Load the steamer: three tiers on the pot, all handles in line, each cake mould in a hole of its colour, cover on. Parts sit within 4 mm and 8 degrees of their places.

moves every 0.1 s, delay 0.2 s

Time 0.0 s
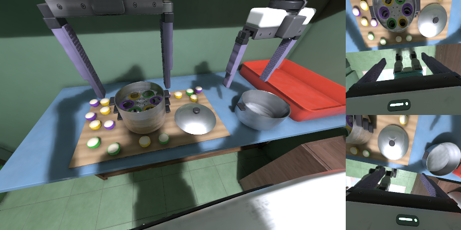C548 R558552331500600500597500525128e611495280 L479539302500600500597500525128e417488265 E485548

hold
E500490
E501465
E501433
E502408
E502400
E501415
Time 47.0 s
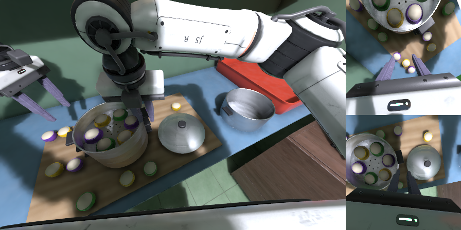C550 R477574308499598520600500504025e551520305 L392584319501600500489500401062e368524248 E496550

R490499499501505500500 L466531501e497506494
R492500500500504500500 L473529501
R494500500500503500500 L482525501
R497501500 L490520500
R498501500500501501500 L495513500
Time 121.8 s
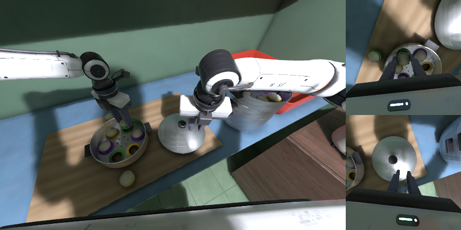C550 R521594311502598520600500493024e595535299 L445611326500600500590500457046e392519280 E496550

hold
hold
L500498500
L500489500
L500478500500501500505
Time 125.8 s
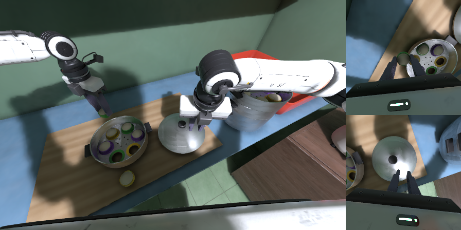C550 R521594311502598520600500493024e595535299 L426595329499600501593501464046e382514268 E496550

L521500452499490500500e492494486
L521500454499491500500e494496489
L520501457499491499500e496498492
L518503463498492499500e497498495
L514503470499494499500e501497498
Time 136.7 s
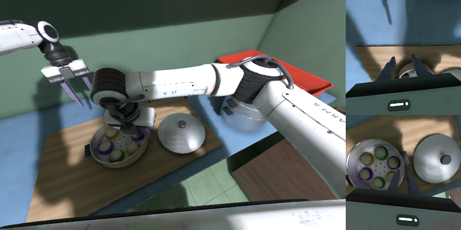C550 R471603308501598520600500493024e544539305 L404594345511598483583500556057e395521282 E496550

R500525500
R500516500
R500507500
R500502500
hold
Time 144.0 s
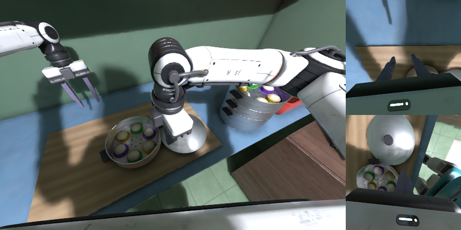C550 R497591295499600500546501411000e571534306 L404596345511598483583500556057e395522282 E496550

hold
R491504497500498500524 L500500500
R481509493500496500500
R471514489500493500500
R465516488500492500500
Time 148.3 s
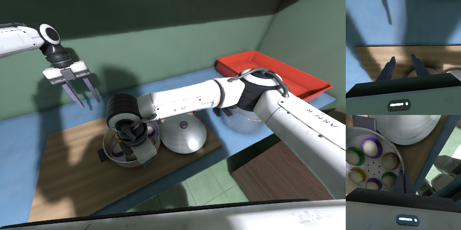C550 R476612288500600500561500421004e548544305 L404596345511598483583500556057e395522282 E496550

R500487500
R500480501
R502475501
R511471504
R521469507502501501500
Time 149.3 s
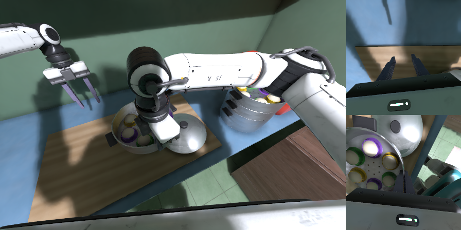C550 R495590293499600500558501418004e568533306 L404596345511598483583500556057e395522282 E496550

R546480514501503500500e547480486
R546480515501503500500e546484483
R546480515501503500500e543492481
R545479515502503501500e541492478
R546480514502503500500e539484474
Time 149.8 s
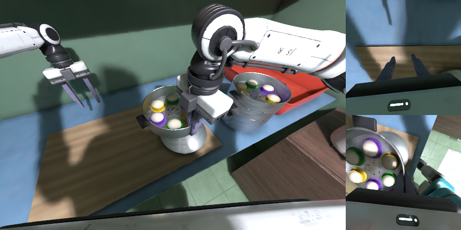C550 R520579301500600500553500415004e594527299 L404596345511598483583500556057e395522282 E496550

R546480515502504500500e537486472
R545480515502504501500e532495473
R546481515501503500500e529495473
R547483515501503500500e525491472
R547487515502503500500e523497473
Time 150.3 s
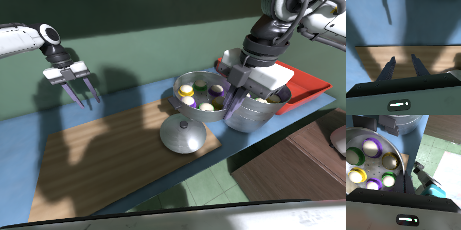C550 R546569309499600500548500412004e614522284 L404596345511598483583500556057e395522282 E496550

R548492515502504500500e521505475
R549495516502504500500e519507476
R549497516502503500500e516507478
R549498516502503500500e513505480
R548499515502504500500e511505482
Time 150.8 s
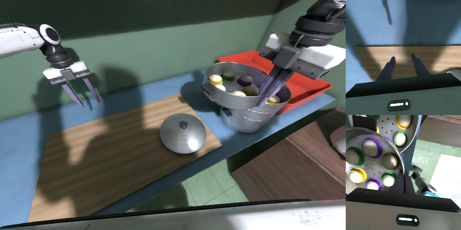C550 R573565317499600499543500409004e625524270 L404596345511598483583500556057e395522282 E496550

R545499514e508503486
R540499513502502500500
R533498511502503500500
R526498509
R518498507502501500500
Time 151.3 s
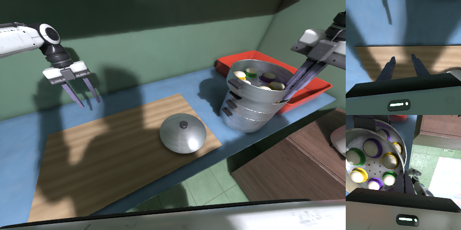C550 R597565324499600499537500407004e629526263 L404596345511598483583500556057e395522282 E496550

R511499505
R505499502
R501498501
hold
hold
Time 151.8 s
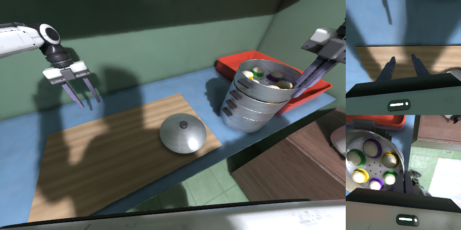C550 R603565326500600499536500407004e630527263 L404596345511598483583501556057e395522282 E496550

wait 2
R499498501
hold
R499498500
R499498500
hold
R499498500502501500500
R498497500502503500500
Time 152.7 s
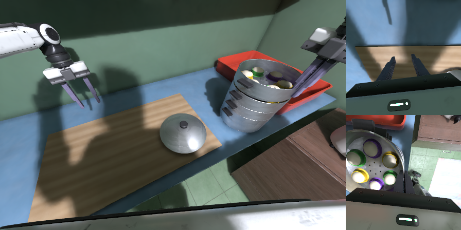C550 R602565326500600500536500407004e629526263 L404596345511598483583501556057e395522282 E496550

R498497500502505501500
R497497500502505501500
R497498499502504501500
R498501499
R500505500
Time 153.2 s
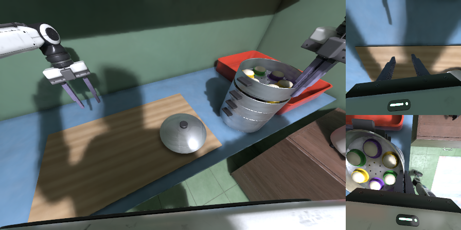C550 R601565326500600500530500405004e629526263 L404596345511598483583501556057e395522282 E496550

R500507500501501500500
R500507500
R499506501
R500504501
hold
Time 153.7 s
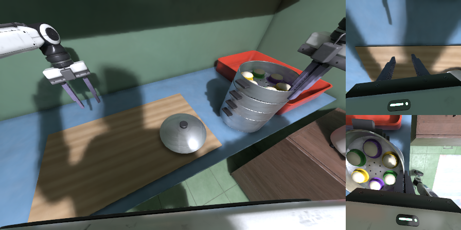C550 R601568326500600500528500404004e630528262 L404596345511598483583501556057e395522282 E496550

hold
hold
R500500500500500499516
hold
hold
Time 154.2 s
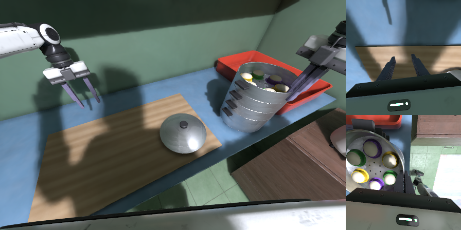C550 R601569326500600500528500404004e630528262 L404596345511598483583501556057e395522282 E496550

hold
hold
hold
R500499500
R500492500
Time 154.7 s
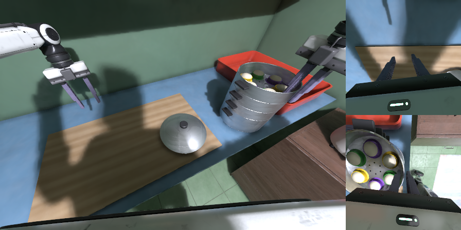C550 R601569326500600500528500404020e630528262 L404596345511598483583500556057e395522282 E496550

R500482500
R499471500
R496465500500500500536e494478505
R480471499e492476507
R463483498500501500500e489480512
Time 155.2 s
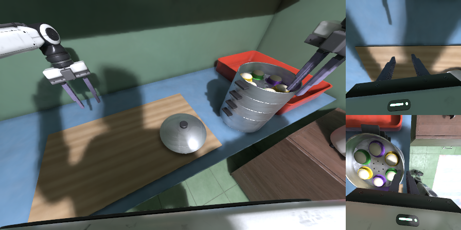C550 R600558326500600500528500404020e628522264 L404596345511598483583501556057e395522282 E496550

R453498498499502500500e488486514
R450507499500502500500e488492516
R449512498500502500500e487495518
R449513498500502501500e485494519
R450516499500502501500e483495520
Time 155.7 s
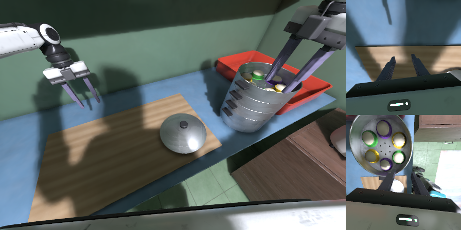C550 R576556325501600500525500403056e621515273 L404596345511598483583501556057e395522282 E496550

R452520499500502501500e482498520
R454525498500502501500e481502521
R456528498500502501500e480503521
R457529499500502501500e479502520
R458530499
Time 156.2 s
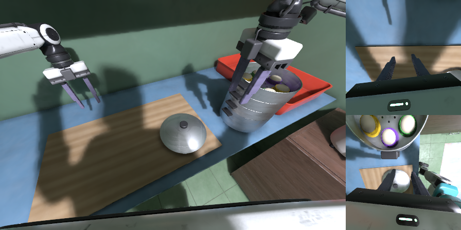C550 R549568324501600500521500402056e611514284 L404596345511598483583501556057e395522282 E496550

R458531499500501501500
R458531499500502501500
R459531499
R461529499501502501500
R466525499
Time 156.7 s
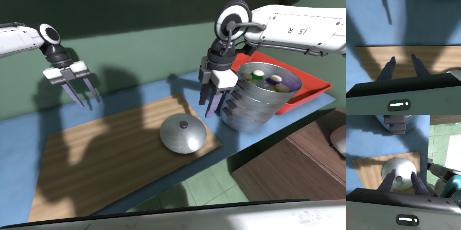C550 R526585324501600500518499402056e595518296 L404596345511598483583501556057e395522282 E496550

R472521499500501501500
R480515500
R487509500
R493504500
hold
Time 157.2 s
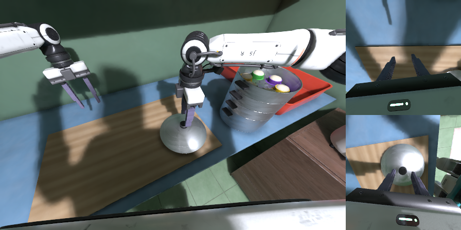C550 R512596323500600500516500401056e584522302 L404596345511598483583501556057e395522282 E496550

hold
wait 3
R501500500
hold
hold
hold
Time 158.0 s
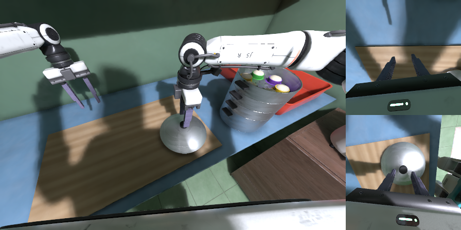C550 R512596323500600500516500401056e584523302 L404596345511598483583500556057e395522282 E496550

R501507500
R501514500500501500500
R501519500
R500520501500500500485
R500517500
R500511500
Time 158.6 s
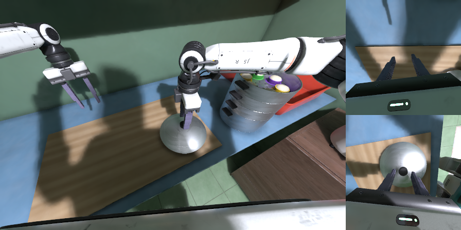C550 R512602323500600500515500401056e583526303 L404596345511598483583500556057e395522282 E496550

R500505500
hold
R500500500
hold
hold
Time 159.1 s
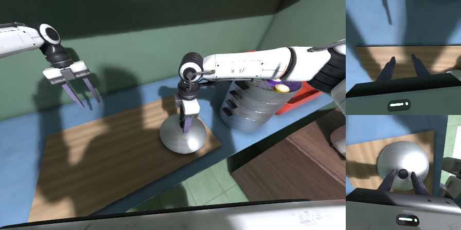C550 R512607324500600500516500401056e583528303 L404596345511598483583500556057e395522282 E496550

R500500500500500500477
hold
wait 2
R500496500
R501489501
R503478502
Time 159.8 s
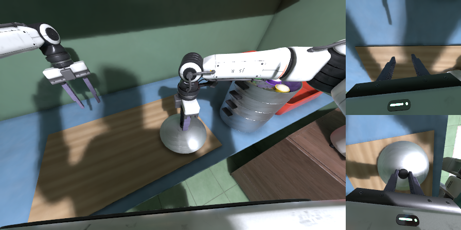C550 R512607323500600500516500401035e583528303 L404596345511598483583500556057e395522282 E496550

R506469502
R510463503
R513457505
R516453506
R517452506
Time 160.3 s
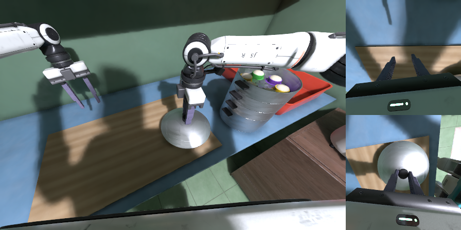C550 R516591325500600500516500401035e587520300 L404596345511598483583500556057e395522282 E496550

R517452506
R517452506
R517452506
R518452506e503478490
R520454507e502472487
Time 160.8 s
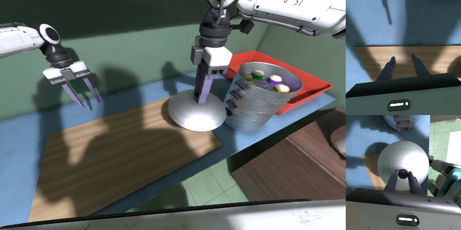C550 R525565328500600500516500401035e592510296 L404596345511598483583500556057e395522282 E496550

R522456508e502470484
R529465510e506472481
R539479514e513483482
R546489517e517497487
R549495517e517500489
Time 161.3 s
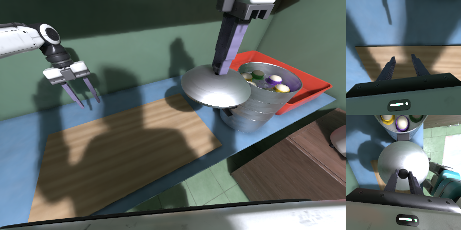C550 R539542333500600500516500401035e596497287 L404596345511598483583500556057e395522282 E496550

R549499517e515499489
R548499517501500499500e513502491
R548499517e511505495
R548500517e509506497
R545500516
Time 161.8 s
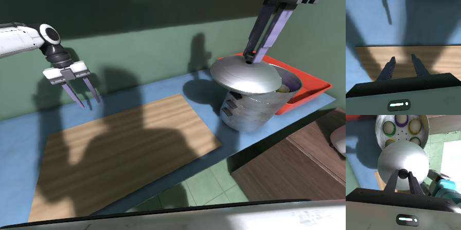C550 R566540342500600500516500401035e604498282 L404596345511598483583500556057e395522282 E496550

R540500514
R534501512
R528502509
R519503507
R511504505
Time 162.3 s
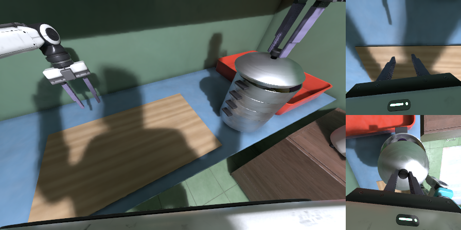C550 R588541350500600500516500401035e605501282 L404596345511598483583500556057e395522282 E496550

R505503502
R502501500
hold
hold
R500505500
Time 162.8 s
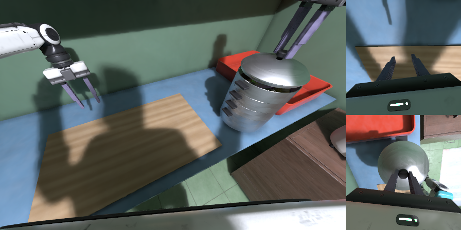C550 R593543352500600500516500401035e606502282 L404596345511598483583501556057e395522282 E496550

R500510500
R500512499
R500510499
R500508500
R499505500
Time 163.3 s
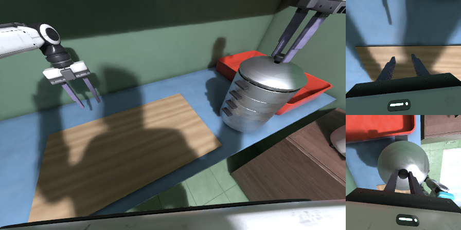C550 R593547351500600500516500401035e608504282 L404596345511598483583501556057e395522282 E496550

R500502500
R500500500
hold
hold
R500500500500500500517
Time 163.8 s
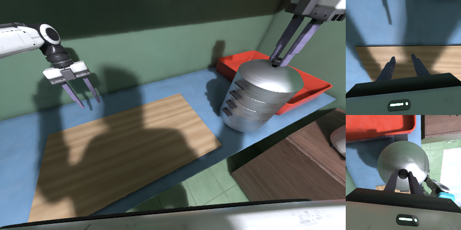C550 R593549351500600500515500401035e608505282 L404596345511598483583501556057e395522282 E496550

hold
hold
hold
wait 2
R499495499
R496486497
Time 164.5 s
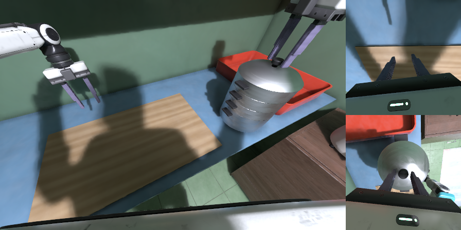C550 R593549351500600500515500401052e608505282 L404596345511598483583500556057e395522282 E496550

R488479490
R477477480e501486490
R469480472e504482484
R465484467e504483483
R463488465499500500510e503486485
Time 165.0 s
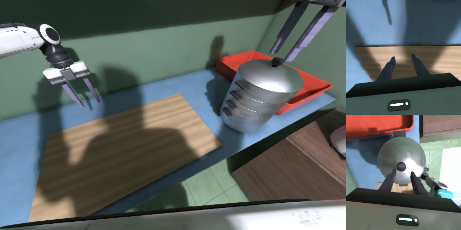C550 R586540345500600500516500401052e609499278 L404596345511598483583501556057e395522282 E496550

R463489466e501488488
R466490469
R471491474
R478493480
R485496486
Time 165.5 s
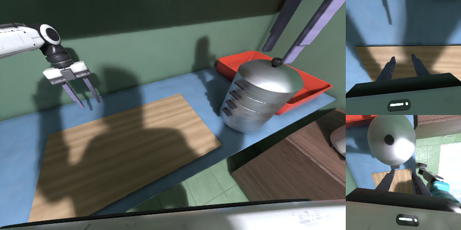C550 R567534327501600501516500401062e609492272 L404596345511598483583500556057e395522283 E496550

R491498492
hold
hold
hold
R500500500
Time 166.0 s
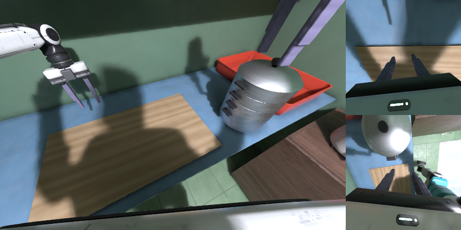C550 R561532322500600500515500401062e608491271 L404596345511598483583500556057e395522282 E496550

hold
hold
hold
hold
hold
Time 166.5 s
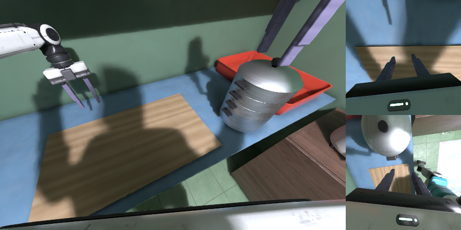C550 R561532322500600500516500401062e608491271 L404596345511598483583500556057e395522282 E496550

hold
hold
hold
hold
hold
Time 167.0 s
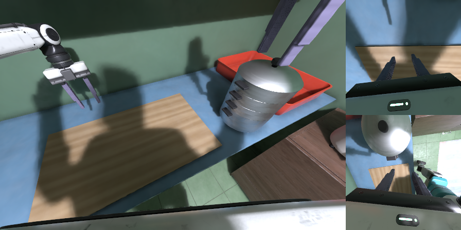C550 R561532322500600500516500401062e608491271 L404596345511598483583500556057e395522282 E496550

done
